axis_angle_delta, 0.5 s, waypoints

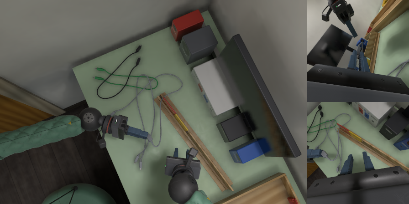R 648 -298 990, 49 14 -86, 30 -95 2, 30. L 649 -150 955, 15 -99 2, -29 -6 -96, 9. Base. Camera 597 -188 2133, 15 5 -99, 43 -91 2

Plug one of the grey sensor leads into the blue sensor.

right position: -2.3 5.8 1.5; rotation: -0.01 0.08 1.00 20.3
left position: -0.1 -3.0 1.6; rotation: 0.06 -0.77 -0.64 19.0; gripper: 0.0
base: 0.0 0.0 0.0
